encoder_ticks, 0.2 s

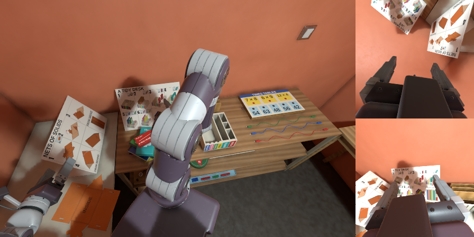R joints 93 17 36 124 -58 -76 6, 224 -557 403, 79 -57 -23, -59 -80 -7, 94. L joints -16 3 57 102 -48 -59 -137, 441 -74 400, 50 -81 -31, 67 59 -45, 94. Torso joints 833. Base. Camera -28 -70 952, 27 -55 -79, -90 -44 0
3106,2246,2458,3464,1390,1187,2114,94,1861,2084,2691,3206,1502,1379,487,94,833,0,0,2048

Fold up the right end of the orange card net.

3057,2242,2481,3492,1409,1221,2075,94,1856,2101,2696,3211,1537,1385,535,94,833,0,0,2048
